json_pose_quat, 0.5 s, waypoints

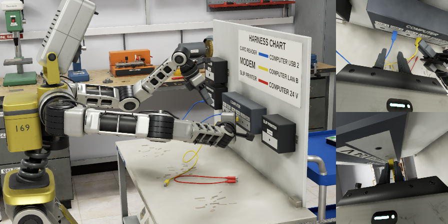R 690 -23 998, 53 85 0, 0 0 -100, 12. L 629 86 1057, 50 -4 -87, -2 -100 3, 31. Base. Camera -11 -1727 1514, 25 94 -25, 96 -26 -4
{"right": {"position": [0.690, -0.023, 0.998], "rotation": [0.680, -0.678, 0.196, -0.197], "gripper": 0.012}, "left": {"position": [0.629, 0.086, 1.057], "rotation": [0.017, 0.966, -0.003, 0.257], "gripper": 0.031}, "base": [0.000, 0.000, 0.000]}

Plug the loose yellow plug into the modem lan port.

{"right": {"position": [0.687, -0.023, 0.996], "gripper": 0.031}, "left": {"position": [0.628, 0.086, 1.057]}}
